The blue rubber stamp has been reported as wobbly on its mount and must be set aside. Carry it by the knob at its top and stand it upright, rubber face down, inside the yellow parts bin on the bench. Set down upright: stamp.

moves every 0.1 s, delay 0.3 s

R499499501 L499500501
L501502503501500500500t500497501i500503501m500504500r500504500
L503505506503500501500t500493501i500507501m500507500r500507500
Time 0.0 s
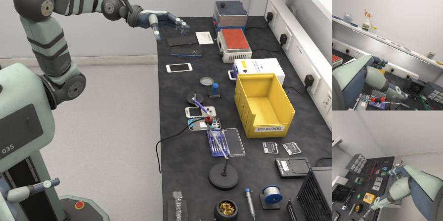C542 R446634327589537527510542410081t513490603i518589604m503590605r489590602e339609320 L502615457554528421417505445080t513510603i518411604m503411605r489410602e417584438

L508512512507501503500t500490501i500510501m500510500r500510500
L514519519511501505500t500489500i500510500m500511500r500510500
L519526525513501506500t500494501i500502500m500501500r500506500
L521529528515502506500t501480500i500510501m500505500r500504500
L522531529517502507500t500499500i500502500m500503500
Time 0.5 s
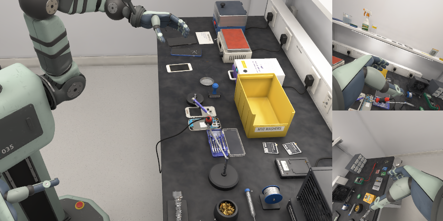C542 R446634327589537527510542410081t513490603i518589604m503590605r489590602e339609321 L506620462552538423416507446066t513500605i518422606m503421605r490420602e422583442

L522532529517502507500t500494500i500504500m500503500e537507513
L521532528517502507500t499507499i500498499m500501500r500501500
L521532528517502506500
L521532528517501506500
L521533527517501507500
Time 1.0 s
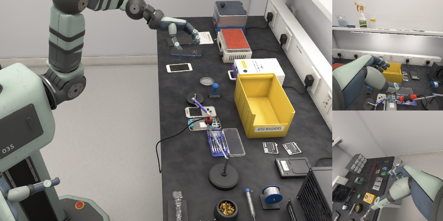C542 R446634327589537527510542410081t513490603i518589604m503590605r489590602e339609321 L518638477542565437413511452053t513491605i518427606m503425605r490424602e440586451

L521533526517501507500
L521533526517502507500
L520534526518502507500
L520535525517502506500e533524498
L519536524517501506500
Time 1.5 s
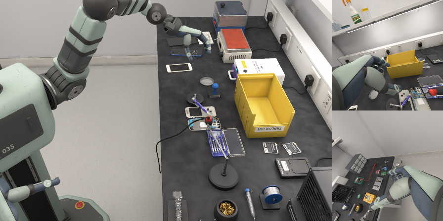C542 R446634327589537527510542410081t513490603i518589604m503590605r489590602e339609321 L529656492530587460410513459058t512496604i518426605m503425605r490425602e457593455

L519537523517501507500
L518537521517501507500
L516537519517502506500
L511533515514502504500
L507527510509501503500
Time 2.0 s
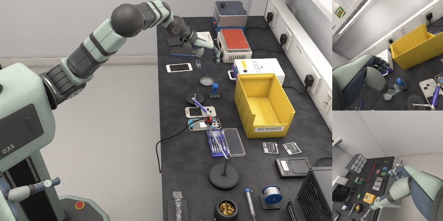C542 R446634327589537527510542410081t513490603i518589604m503590605r489590602e339609321 L540677506517598489407512466058t512496604i518426605m503425605r490425602e473607455

L503518505505500502500
L501511502
L499504500
hold
L498499500
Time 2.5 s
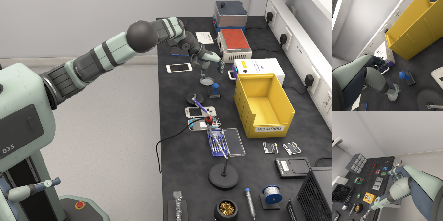C542 R446634327589537527510542410081t513490603i518589604m503590605r489590602e339609321 L544690511511599504405512470058t512496604i518426605m503425605r490425602e480617454

hold
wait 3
L497498500
hold
hold
hold
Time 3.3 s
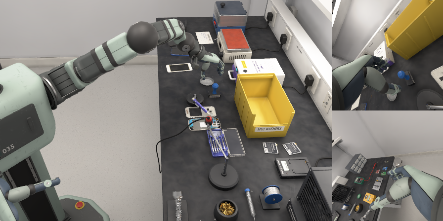C542 R446634327589537527510542410081t513490603i518589604m503590605r489590602e339609321 L544691511511599504405512470058t512496604i518426605m503425605r490425602e480617454

L503498499t500498500i500502500m500502500r500502500
L507499499t500495500i500505500m500505500r500505500
L509509500t500495500i500505500m500505500r500505500
L509520501t500495500i500505500m500505500r500505500
L506526501t500499500i500501500m500501500r500504500
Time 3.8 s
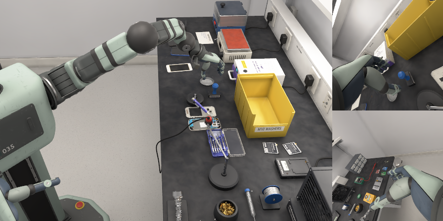C542 R446634327589537527510542410081t513490603i518589604m503590605r489590602e339609321 L545690511511599504405512470054t512494604i518428605m503427605r490427602e480617454

L502525500t501490500i500506500m500503500
L500519500t500499500i500501500m500502500r500501500
L499512500t500497500i500502500r500501500
L499507500t500502500i500499500m500501500
L499504500t500501500
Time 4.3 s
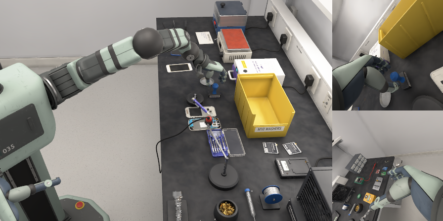C542 R446634327589537527510542410081t513490603i518589604m503590605r489590602e339609321 L549702511511599504405512470040t513486605i518434605m504432605r490432602e484624457

hold
hold
hold
L498500500t500497500i500503500m500504500r500503500
Lt500493500i500507500m500507500r500507500
L498500500t500490500i500510500m500510500r500510500
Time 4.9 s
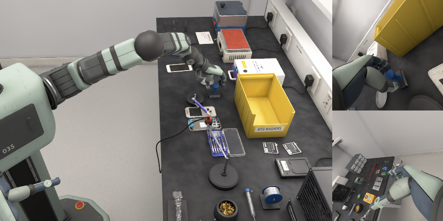C542 R446634327589537527510542410081t513490603i518589604m503590605r489590602e339609321 L549705511511599504405512470042t513488605i518433605m504433605r490433602e485625457

Lt500489500i500511500m500511500r500511500
Lt500499500i500501500m500501500r500506500
Lt500493498i500504499m500503499r500505500
Lt501486496i500508498m500504498
Lt501483495i500511497m500506498r500504500
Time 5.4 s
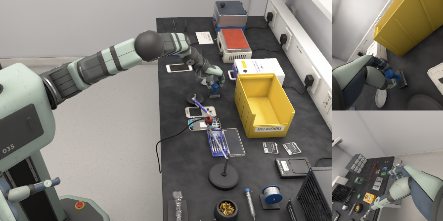C542 R446634327589537527510542410081t513490603i518589604m503590605r489590602e339609321 L548705511511599504405512470021t513478605i518444606m504445606r490445602e485625457

Lt501488497i499508498
Li499509498
L499496500t502488497m500505499r500501500
L499493500t502487496r500501500e500500497
L498488500i500510497e499498496
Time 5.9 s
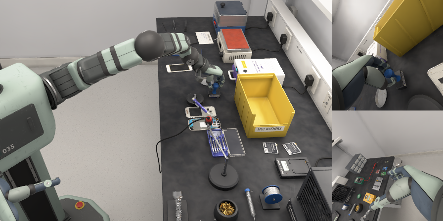C542 R446634327589537527510542410081t513490603i518589604m503590605r489590602e339609321 L549705511511599504405512470016t512474604i518445605m503446605r490450602e485625457

L498481499t502486496r500501500
L499470499500501500500m500505498
L501460498t502485495i499511496m500506498r500501500
L504453495500502499500
L508450490500503499500
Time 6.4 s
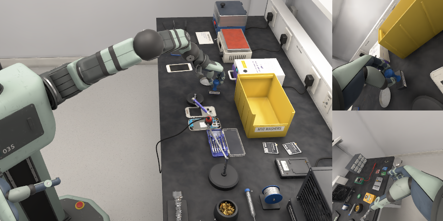C542 R446634327589537527510542410081t513490603i518589604m503590605r489590602e339609321 L549697511511599504405512470015t513474604i518446605m503446605r490451602e483622456

L514451484500504500500
L520456479500504500500
L526465473500503500500
L531474468500503500500
L535484465500503500500
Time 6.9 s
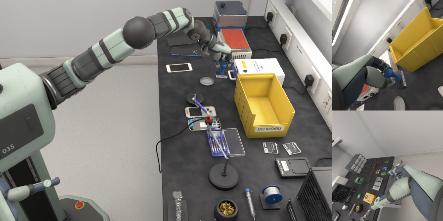C542 R446634327589537527510542410081t513490603i518589604m503590605r489590602e339609321 L555673505512599503404512476015t513474604i518446605m503447605r490452602e477612455

L535492464500504499500
L533500467500503499500
L528505471500503499500
L520506479
L511505487
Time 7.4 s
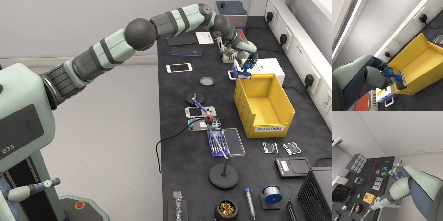C542 R446634327589537527510542410081t513490603i518589604m503590605r489590602e339609321 L575666485512599502402512482015t513474604i518446605m503447605r490452602e480617456

L504502494500501500500
hold
hold
hold
L500504497
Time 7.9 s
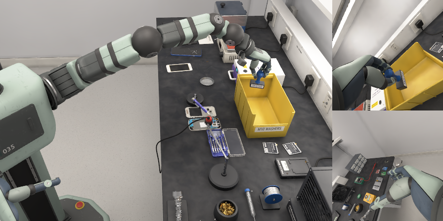C542 R446634327589537527510542410081t513490603i518589604m503590605r489590602e339609321 L580668480512599502402512484015t513474604i518446605m503447605r490452602e483622457

L503510493500501500500
L508520487500503500500
L511529483500504500500
L513538481500505500500
L512542482499505499500
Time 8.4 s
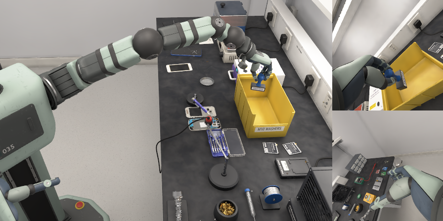C542 R446634327589537527510542410081t513490603i518589604m503590605r489590602e339609321 L582673477512599502402512486015t513474604i518446605m503447605r490452602e485625457

L508543487499504499500
L504539493
L501532496500501500500
L499525498
L498517499
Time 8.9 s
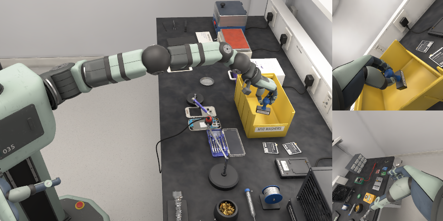C542 R446634327589537527510542410081t513490603i518589604m503590605r489590602e339609321 L589695470512599501401512493015t513474604i518446605m503447605r490452602e490640457

L498511500
L498506499
L498502500
hold
L498500500
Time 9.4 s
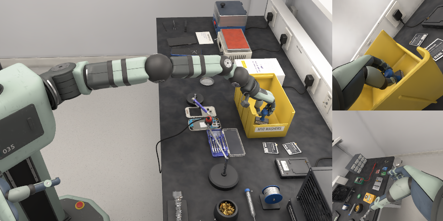C542 R446634327589537527510542410081t513490603i518589604m503590605r489590602e338609321 L589705469512599501401512493014t513474604i518446605m503447605r490452602e491646457

hold
hold
Lt501490497i499508498m501504499
Lt500497499i500503499m500501499
Lt500501500i500499500m500499500
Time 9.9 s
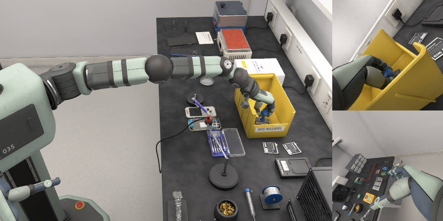C542 R446634327589537527510542410081t513490603i518589604m503590605r489590602e339609321 L589705469512599501401512493013t513473603i518446605m503448605r490452602e491646457

Lr500499500
Lt500501500i500499500m500499500r500498500
Li500499500m500499500
Lt500503500i500497500m500497500r500496500
Lt500507500i500493500m500492500r500491500
Lt500510501i500490500m500489500r500489500
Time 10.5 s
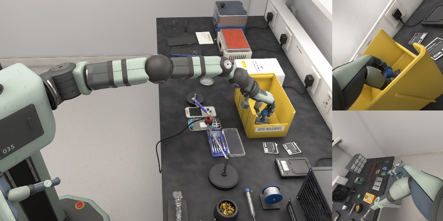C542 R446634327589537527510542410081t513490603i518589604m503590605r489590602e339609321 L589705469512599501401512493017t512475604i518444605m503446605r490450602e491646457

Lt500510501m500491500r500486500
hold
Lm501498500
hold
hold
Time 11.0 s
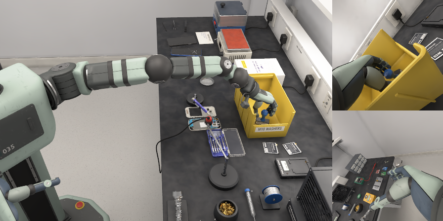C542 R446634327589537527510542410081t513490603i518589604m503590605r489590602e339609321 L589705469512599501401512493039t512486605i518434605m503434605r490434602e491646457

hold
L497497500
L497493500
L497486499e499496497
L495479499e499491497
L492467499
L488457499
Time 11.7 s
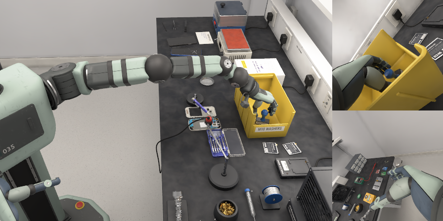C542 R446634327589537527510542410081t513490603i518589604m503590605r489590602e339609321 L589703469512599501401512493041t512488605i518433605m504434605r490433602e490644456

L480453498
L473453498
L469457498
L470464498
L477475499
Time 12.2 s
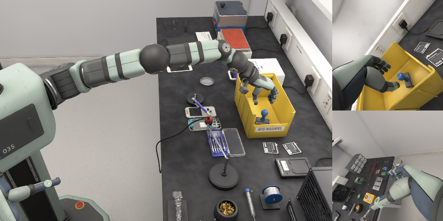C542 R446634327589537527510542410081t513490603i518589604m503590605r489590602e338609321 L583684468512599500401512493041t512488605i518433605m504434605r490433602e485627449

L485485500
L492493500
hold
hold
hold
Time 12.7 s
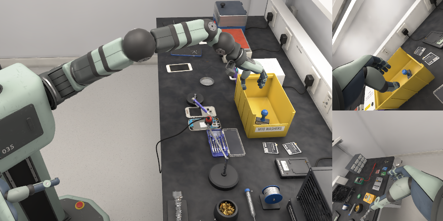C542 R446634327589537527510542410081t513490603i518589604m503590605r489590602e339609321 L571670468512599500401512493041t512488605i518433605m504434605r490433602e478615442

hold
hold
hold
hold
hold
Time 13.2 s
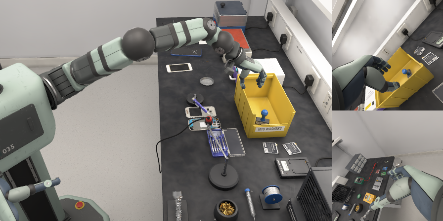C542 R446634327589537527510542410081t513490603i518589604m503590605r489590602e339609321 L571670468512599500401512493041t512488605i518433605m504434605r490433602e478615442

hold
hold
hold
hold
hold
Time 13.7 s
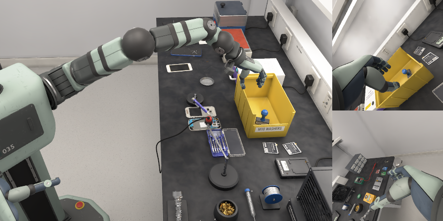C542 R446634327589537527510542410081t513490603i518589604m503590605r489590602e339609321 L571670468512599500401512493041t512488605i518433605m504434605r490433602e478615442

done
